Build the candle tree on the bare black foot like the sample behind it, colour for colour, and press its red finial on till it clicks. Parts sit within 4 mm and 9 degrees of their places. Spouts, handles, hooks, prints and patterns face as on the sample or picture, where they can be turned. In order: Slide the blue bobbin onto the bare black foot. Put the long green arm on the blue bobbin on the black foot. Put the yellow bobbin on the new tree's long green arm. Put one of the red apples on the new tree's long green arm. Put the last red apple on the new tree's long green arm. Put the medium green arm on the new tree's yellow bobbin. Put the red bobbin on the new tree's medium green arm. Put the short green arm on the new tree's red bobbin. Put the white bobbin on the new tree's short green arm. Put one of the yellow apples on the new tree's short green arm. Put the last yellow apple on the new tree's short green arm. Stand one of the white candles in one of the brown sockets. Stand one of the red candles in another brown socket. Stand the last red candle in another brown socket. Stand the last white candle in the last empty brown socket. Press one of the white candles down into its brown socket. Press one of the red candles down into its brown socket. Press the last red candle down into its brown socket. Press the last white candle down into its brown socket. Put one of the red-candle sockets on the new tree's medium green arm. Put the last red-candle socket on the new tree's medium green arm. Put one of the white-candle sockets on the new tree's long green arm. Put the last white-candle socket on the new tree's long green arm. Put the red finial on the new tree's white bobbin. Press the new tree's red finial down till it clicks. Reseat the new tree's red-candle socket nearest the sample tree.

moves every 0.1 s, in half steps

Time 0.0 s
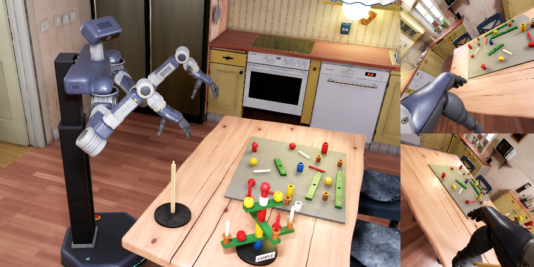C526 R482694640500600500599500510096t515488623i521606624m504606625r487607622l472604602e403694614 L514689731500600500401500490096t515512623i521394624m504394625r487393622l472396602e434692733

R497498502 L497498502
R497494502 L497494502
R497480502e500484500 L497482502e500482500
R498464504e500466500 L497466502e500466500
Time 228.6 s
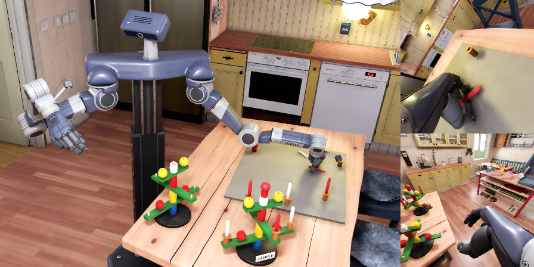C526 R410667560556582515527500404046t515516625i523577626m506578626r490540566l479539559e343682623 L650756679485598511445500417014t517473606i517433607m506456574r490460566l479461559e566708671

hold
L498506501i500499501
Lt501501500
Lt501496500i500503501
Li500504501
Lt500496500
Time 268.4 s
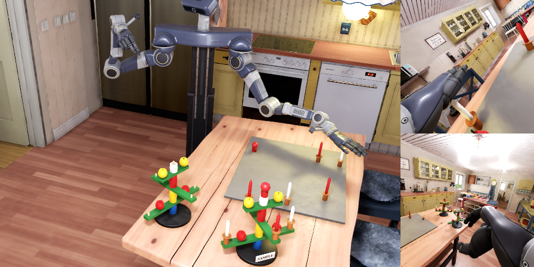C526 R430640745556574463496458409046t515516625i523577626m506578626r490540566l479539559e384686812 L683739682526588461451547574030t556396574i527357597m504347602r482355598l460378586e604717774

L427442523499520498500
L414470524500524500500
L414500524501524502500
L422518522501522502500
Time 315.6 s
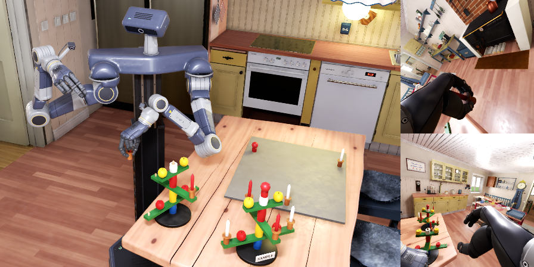C526 R401640607565574482524458413046t515516625i523577626m506578626r490540566l479539559e337686656 L439709621498599484586510551010t514466624i525443625m507439625r490457556l478458551e520713650

L504498502
L502498503t504479492
Lt504477491m499513494
L502500503t504475489i497514494m499514493
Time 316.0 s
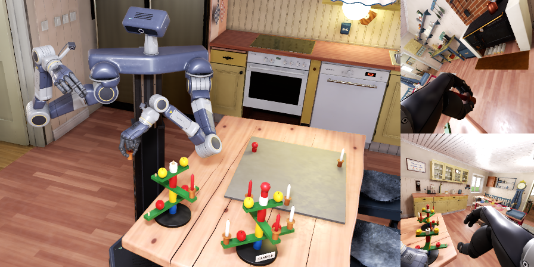C526 R401640607565574482525458413046t515516625i523577626m506578626r490540566l479539559e337686656 L440709621497599484586511550011t515466624i523442625m506440625r490457556l478458551e520713650

L505500504t503474489
hold
hold
hold
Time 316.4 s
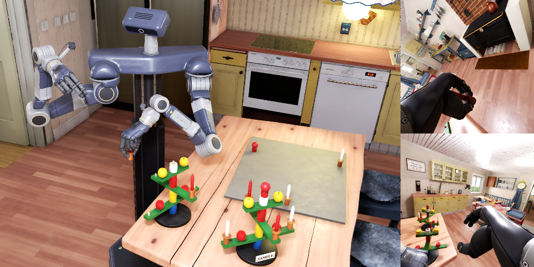C526 R401640607565574482524458413046t515516625i523577626m506578626r490540566l479539559e337686656 L440709621497599484586511550010t515466623i523442625m506440625r490457556l478458551e521713651

B500500501
B503499509
B509497525
B515495541
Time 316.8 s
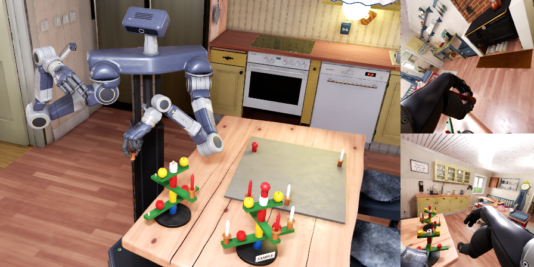C526 R406639604566574485529457414046t515516625i523577626m506578626r490540566l479539559e339686651 L444709619498599484583511555010t515466623i523442625m506440625r490457556l478458551e523713651

B519493554
B522492562
B523492565
B522493563
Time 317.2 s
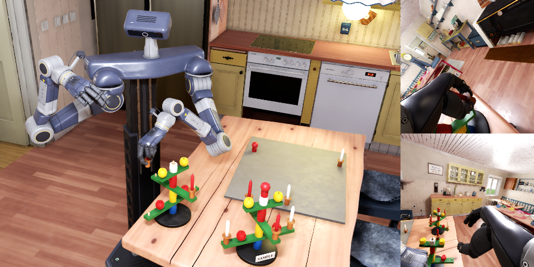C526 R427640585567574499545458421046t515516625i523577626m506578626r490540566l479539559e351686621 L462709607501599484571511570010t515466623i523442625m506440625r490457556l478458551e532713656

B519494556
B515495544
B510497528
B504499511
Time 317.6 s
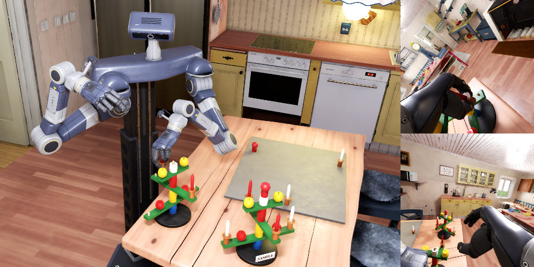C526 R442640577567574506554458427046t515516625i523577626m506578626r490540566l479539559e364685601 L474709603503599484562511577010t515466623i523442625m506440625r490457556l478458551e538714660

L496498505
Le505494497
hold
hold
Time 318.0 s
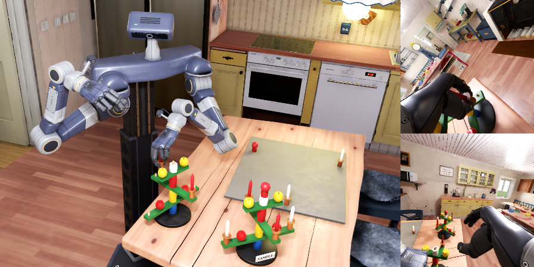C526 R441640578567574506553457427046t515516625i523577626m506578626r490540566l479539559e364686601 L473709604503599484563511577010t515466623i523442625m506440625r490457556l478458551e539713660

hold
L488504496
R499498505 L473508493
L473510493
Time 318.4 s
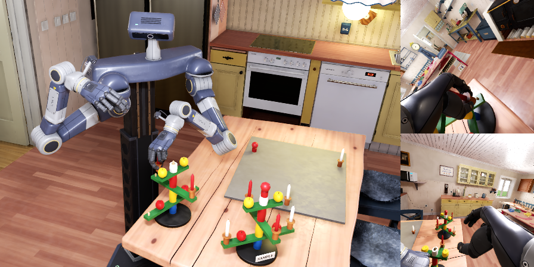C526 R442640577567574506554458427046t515516625i523577626m506578626r490540566l479539559e364686601 L470710603503599484563511577010t515466623i523442625m506440625r490457556l478458551e537713658

L481512495
L491508501502500499500
L499502503
hold
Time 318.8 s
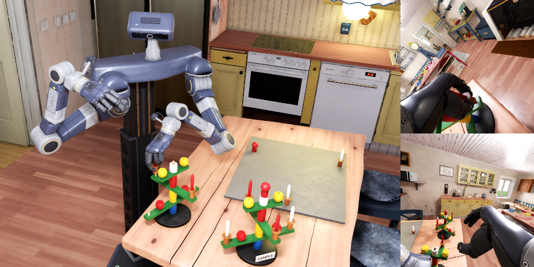C526 R441640577567574506553458427046t515516625i523577626m506578626r490540566l479539559e364686601 L468712602503599485563509577010t515466623i523442625m506440625r490457556l478458551e536713658

hold
L499500503497500499500
L499502503
L500504504
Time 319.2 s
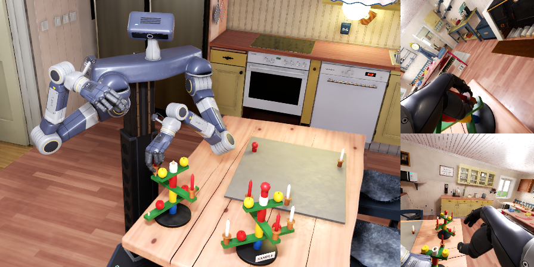C526 R441640578567574506554458427046t515516625i523577626m506578626r490540566l479539559e364686601 L468713601504599484563510577010t515466623i523442625m506440625r490457556l478458551e536713658

L500506504t502475490i498514495m499515492
L500508504
L499508503499500498500
L499508503495500496500
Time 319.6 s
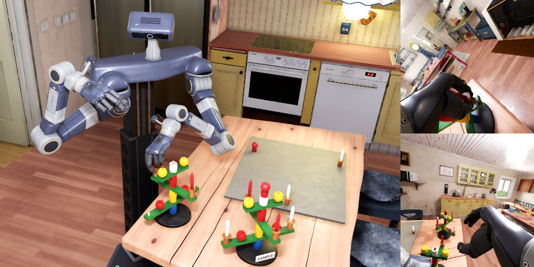C526 R441640578567574506553458427046t515516625i523577626m506578626r490540566l479539559e364686601 L468714602505598483563510577010t514466623i524443625m504440624r490457556l478458551e536714659

L499510505494500494500
L499510505496500493500t503476491i497513495m501514493
L498510504496502493500
L498512504497502495500
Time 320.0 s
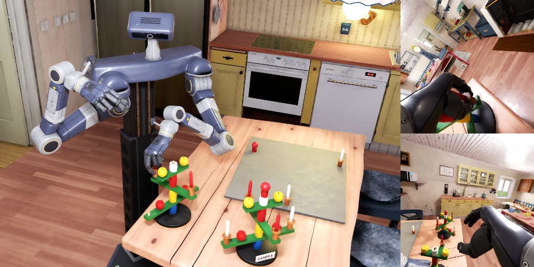C526 R441640578567574506553458427046t515516625i523577626m506578626r490540566l479539559e364686601 L467716602509597480564510576010t514466624i524443625m506440624r490457556l478458551e536715660

L499516505495500496500t503477491i497512495m500513493
L500522504495500496500
L502522503t503478492i497511496m500513494
L502516503t503477491
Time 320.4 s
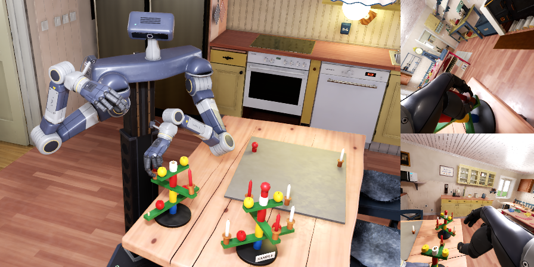C526 R441640578567574506553458427046t515516625i523577626m506578626r490540566l479539559e364686601 L467719602511597477564511576010t514466624i524443625m506440624r490457556l478458551e536717662

L501510502502500499500t504476490i497512495
Lt504476491
hold
hold
hold
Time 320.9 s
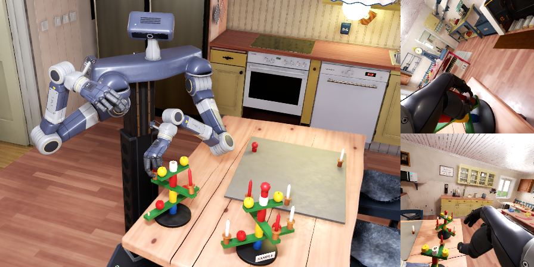C526 R441640578567574506553458427046t515516625i523577626m506578626r490540566l479539559e364686601 L467720602511597477564510576010t513466623i524443625m506439624r490457556l478458551e535717662

hold
hold
hold
hold
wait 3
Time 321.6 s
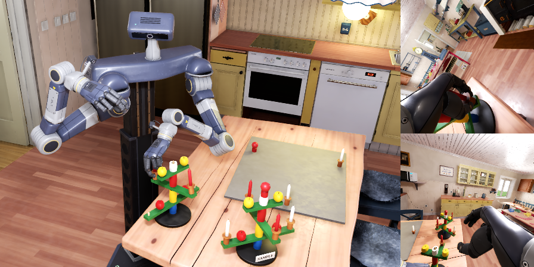C526 R441640578567574506553458427046t515516625i523577626m506578626r490540566l479539559e364686601 L467720602511597477564510576010t513466624i523443625m506439624r490457556l478458551e535717662

Lt506476491m499514493
hold
hold
hold
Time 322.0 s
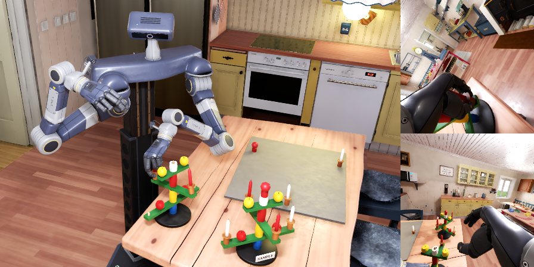C526 R441640578567574506553458427046t515516625i523577626m506578626r490540566l479539559e364686601 L467720602511597477564510576010t515467624i523443625m505440624r490457556l478458551e535717662

L502506503t504474490m501514493
Lt504474489
Lt503473489i498513495
hold
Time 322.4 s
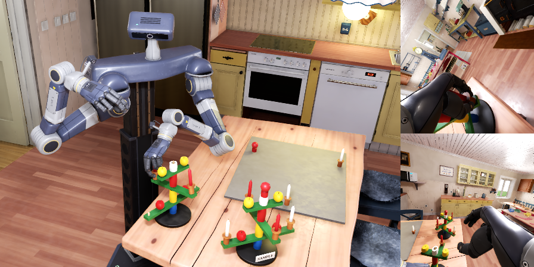C526 R441640578567574506553458427046t515516625i523577626m506578626r490540566l479539559e364686601 L467720602511597477564510576010t515467624i524444625m506440624r490457556l478458551e535717662

hold
Lt503475489i497511495
Lt503476490m499513494
hold
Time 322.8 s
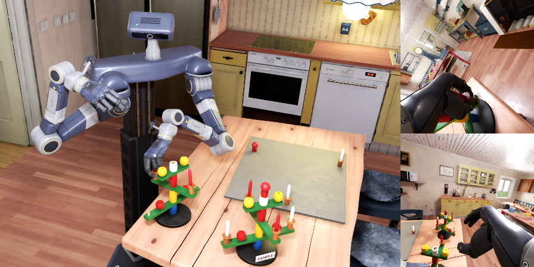C526 R441640578567574506553458427046t515516625i523577626m506578626r490540566l479539559e364686601 L467720602511597477564510576010t515467624i524444624m506440624r490457556l478458551e535717662

hold
Lt503473489i497512495m500514493
hold
hold
